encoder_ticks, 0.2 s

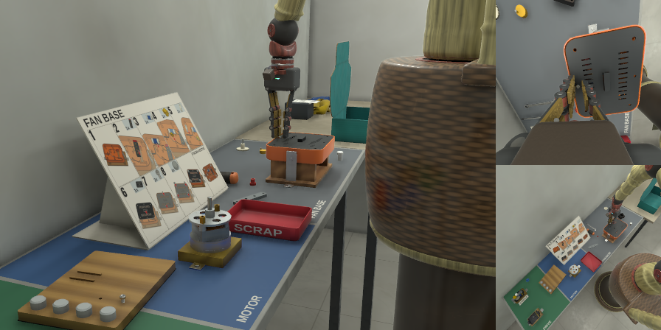R joints 27 34 38 81 0 26 60, 542 -264 122, 0 0 -100, -100 -4 0, 15. Torso joints 413. Base. Camera -88 995 414, 49 -83 -27, -86 -51 0
2361,2440,2482,2975,2053,2341,2728,15,413,0,0,2048

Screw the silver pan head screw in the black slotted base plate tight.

2358,2444,2481,2970,2052,2344,2430,15,413,0,0,2048
